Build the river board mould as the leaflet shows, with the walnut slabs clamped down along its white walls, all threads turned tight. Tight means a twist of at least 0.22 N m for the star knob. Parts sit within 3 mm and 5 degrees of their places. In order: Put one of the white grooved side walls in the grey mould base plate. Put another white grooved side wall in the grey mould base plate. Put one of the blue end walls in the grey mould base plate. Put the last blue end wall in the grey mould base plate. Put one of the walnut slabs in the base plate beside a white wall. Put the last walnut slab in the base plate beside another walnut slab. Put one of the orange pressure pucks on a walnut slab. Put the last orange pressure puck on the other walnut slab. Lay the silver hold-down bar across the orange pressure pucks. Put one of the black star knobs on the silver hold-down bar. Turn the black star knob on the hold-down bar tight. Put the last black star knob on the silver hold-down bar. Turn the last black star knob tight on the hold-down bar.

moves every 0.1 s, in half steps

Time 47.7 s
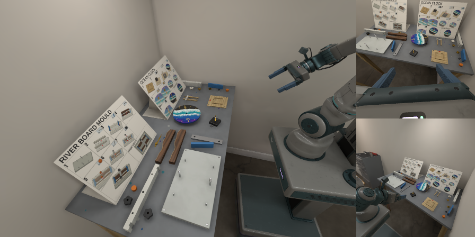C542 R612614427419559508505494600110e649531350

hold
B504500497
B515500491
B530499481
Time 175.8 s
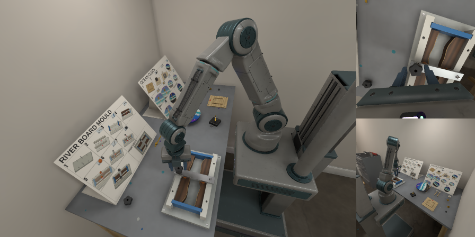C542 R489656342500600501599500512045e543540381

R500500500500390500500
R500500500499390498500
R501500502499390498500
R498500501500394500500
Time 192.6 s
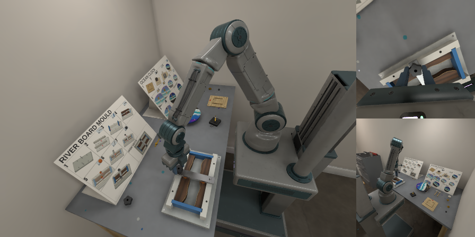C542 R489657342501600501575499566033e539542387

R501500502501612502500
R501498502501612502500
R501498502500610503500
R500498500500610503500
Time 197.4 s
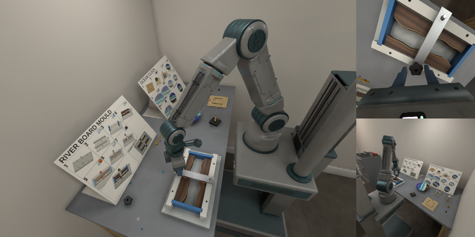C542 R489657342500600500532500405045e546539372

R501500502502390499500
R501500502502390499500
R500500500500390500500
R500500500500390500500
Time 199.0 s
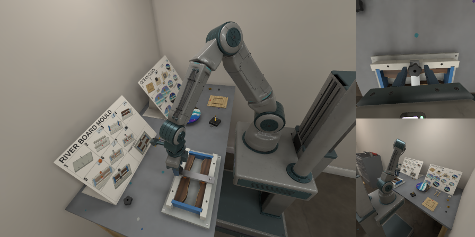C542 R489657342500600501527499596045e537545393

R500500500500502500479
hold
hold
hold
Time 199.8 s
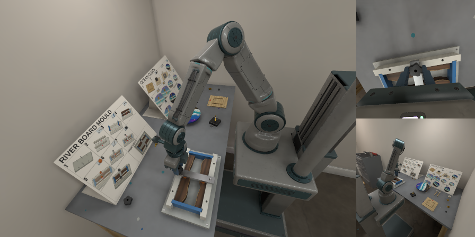C542 R489657342500600501547499588033e537544391

R502500503498596501500
R501500502498608501500
R501500502500612500500
R501500502501612502500
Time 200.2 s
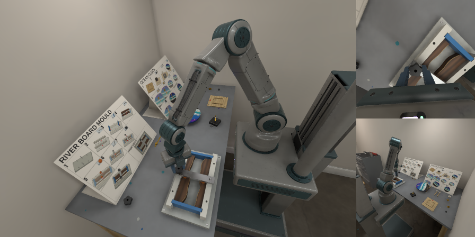C542 R489657342501600500595499532033e541542385

R501500502501612502500
R500500500500610500500
R498498501501610502500
R498498501501610502500
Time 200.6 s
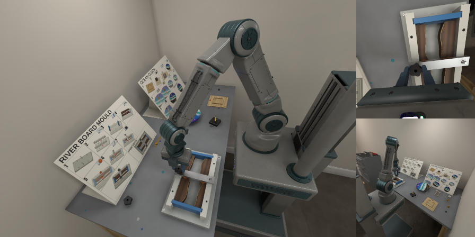C542 R489657342501600501590499456033e543540379

R498498501500610503500
R498498501500610503500
R497498500501610502500
R498498501501610502500
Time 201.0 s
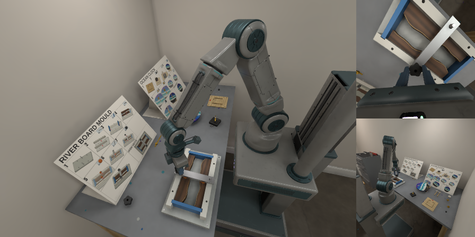C542 R490657342501600500532500405033e546539373

R497498502501608502500
R497498502501608502500
R497498502501610502500
R497498502501610502500
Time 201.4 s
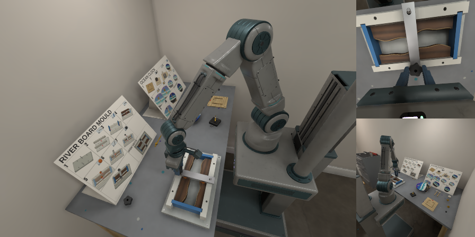C542 R490657342501600500457501410033e548538369

R497498502501610502500
R497498502500610500500
R498498504500610500500
R498498504501610502500
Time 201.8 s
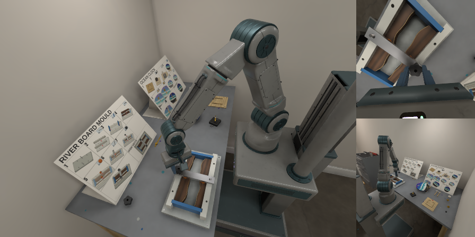C542 R489657341501600500406501466033e549538364

R498498504501610502500
R500498503501610502500
R501498504501610502500
R501498504500610500500
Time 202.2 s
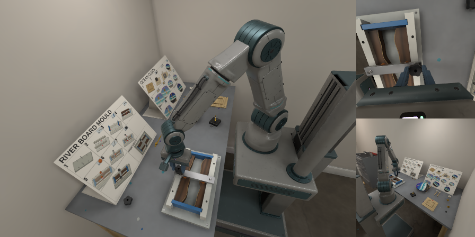C542 R489657342500600500410500543033e551538360

R501498504500606500500
R502498503502588499500
R502498503502564499500
R502498503502536499500
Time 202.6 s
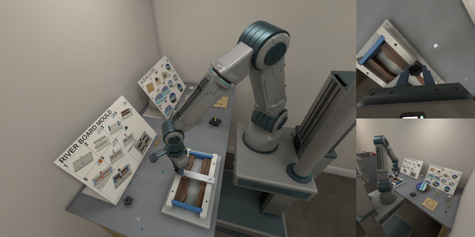C542 R489657342500600500446500584033e552539356

hold
hold
hold
R502498503500498500512
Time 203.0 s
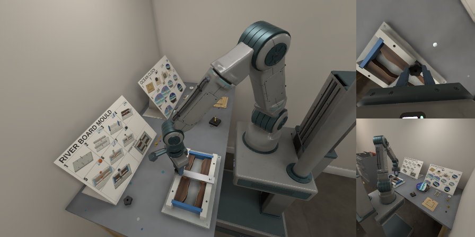C542 R489657342500600500449500586036e552539356

R502500503500494500500
R501500502502476499500
R502502499502454499500
R500500500500426500500
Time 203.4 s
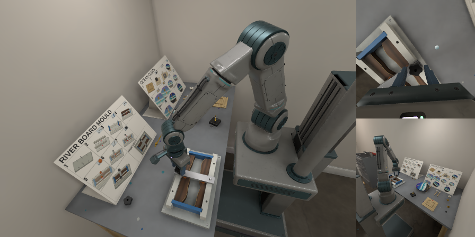C542 R489657342501600500431500573045e552539357

R501500502500404500500
R498500501500392500500
R500500500500390500500
R500498500500390500500
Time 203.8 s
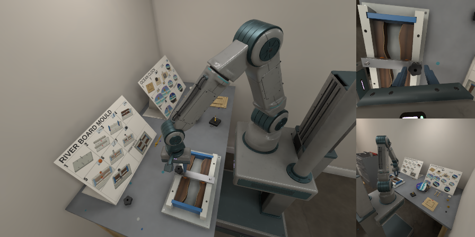C542 R489657342501600501400501505045e550538361

R501498502500390500500
R500500500500392500500
R500500500500392500500
R500500500500390500500
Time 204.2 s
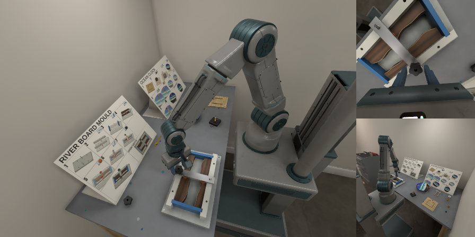C542 R489657342500600501425501434045e549538365

R500500500500390500500
R501500502502390499500
R501500502502390499500
R500500500500390500500
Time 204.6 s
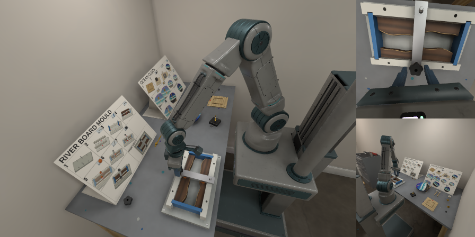C542 R489657342500600501494501400045e547538369

R498500501499392498500
R498500501502392499500
R500500500502390499500
R500500500500390500500
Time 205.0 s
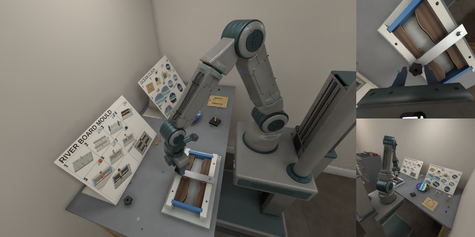C542 R489657342500600501566501425045e545539374

R501500502499392498500e486504532
R501500502500392500500
R500500500500390500500
R500500500502390499500
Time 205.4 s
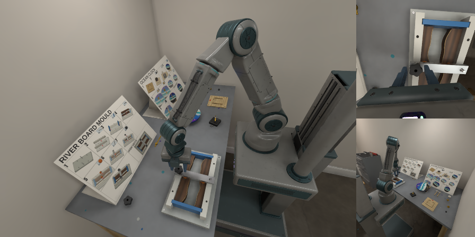C542 R489657342500600501600500492045e543540380

R498500501502390499500
R498500501500390500500
R501500502499390498500
R501500502499392498500
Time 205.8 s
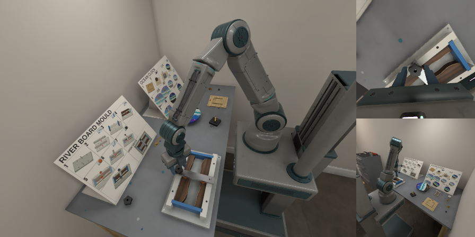C542 R489657342501600501576499565045e540542386

R500500500500396500500
R500500500500412500500
R500500500500436500500
R500500500500464500500
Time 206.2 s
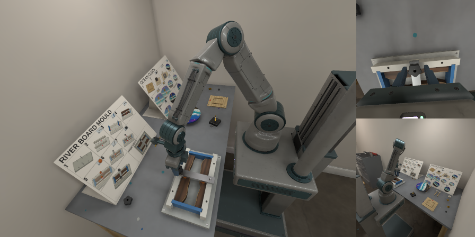C542 R489657342500600500530500595045e537544392

R500500500
hold
R500500500500502500479
hold
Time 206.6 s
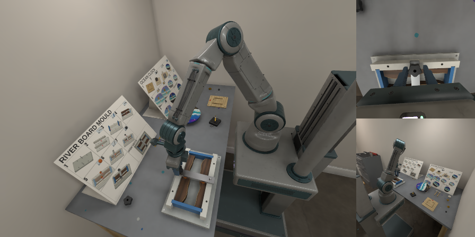C542 R489657341500600500527500596033e537545392

hold
hold
R502500503500504500500
R502500503500522500500
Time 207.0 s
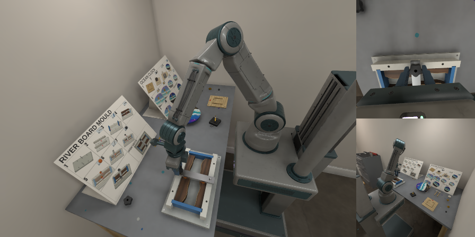C542 R489657341500600500529500596033e537545392

R502500503500548500500
R502500503500580500500
R502500503500602500500
R501500502500614500500
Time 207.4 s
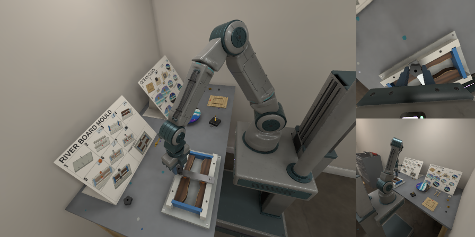C542 R489657342501600500577499564033e539543388

R501500502500616500500
R501500502501618502500
R501498502501616502500
R500498500501616502500
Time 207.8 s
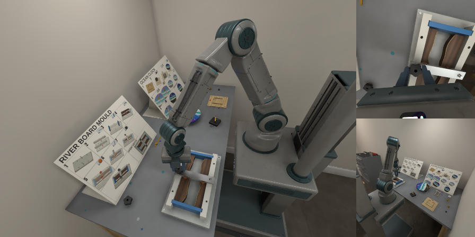C542 R489658342501600501599499486033e542540381

R498498501500616503500
R498498501500616503500
R498498501501610502500
R498498501501592502500
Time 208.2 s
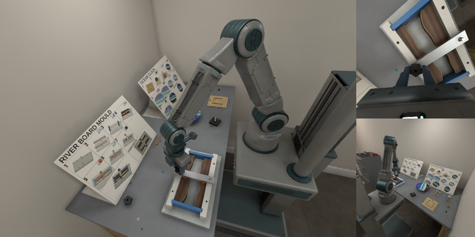C542 R490658342501600500560500420033e545539375

R498498501501572502500
R497498502501560502500
R497498502501556502500
R497498502501556502500
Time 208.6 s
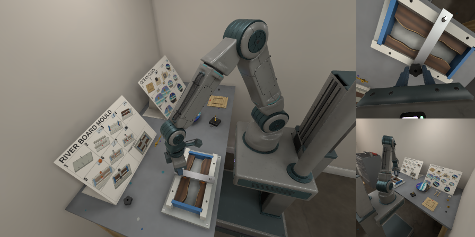C542 R490658342501600500520500402033e546539372

R497498502501556502500
R497498502501556502500
R497498502501556502500
R497498502501556502500
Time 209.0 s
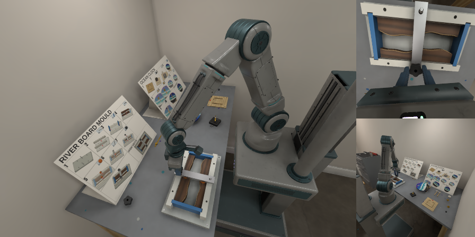C542 R490658342501600500480500402033e547538369

R497498502501556502500
R497498502501556502500
R497498502501556502500
R497498502501554502500
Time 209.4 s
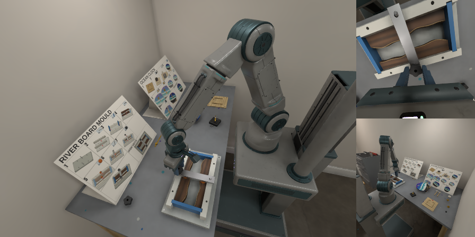C542 R490658342501600500444501417033e548538367

R498498504500554500500
R498498504500556500500
R498498504501556502500
R498498504501556502500
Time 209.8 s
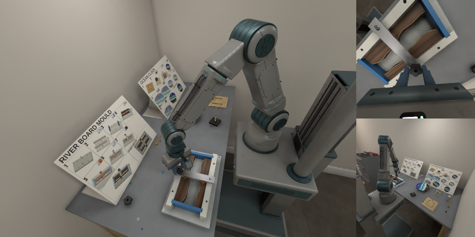C542 R489658341501600500416501445033e549538365

R498498504501556502500
R498498504500556500500
R498498504500556500500
R498498504501558502500
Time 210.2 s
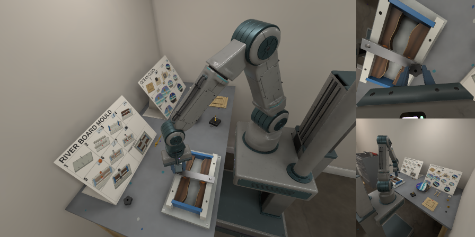C542 R489658341501600500402501482033e550538363

R499498506501556502500
R499498506501542502500
R501498504501528502500
R501500502500496500500
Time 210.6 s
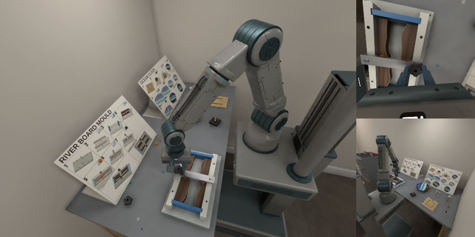C542 R489658341501600500400501507033e550538361

hold
R501500502500492500500
hold
hold
R500500500500510500500
